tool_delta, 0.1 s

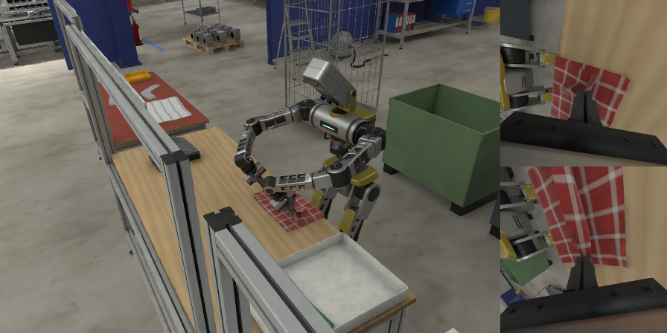R 4 1097 1664, 47 85 24, -75 53 -39, 3. L 128 1097 1437, 47 85 24, -75 52 -40, 2. Base. Camera 1977, -3 51 86, 100 6 0

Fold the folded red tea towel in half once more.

R499514504501500500502 L500514504501500500502 B500500500
